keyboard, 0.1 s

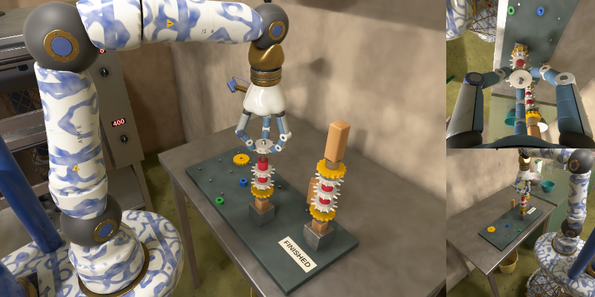R 71 385 551, 0 100 1, 96 0 28, 39, tips 0 -27 146, 24 14 146, -24 14 146. Base. Camera 661, -3 58 81, 100 5 0

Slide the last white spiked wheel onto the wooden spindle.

> f2 x15
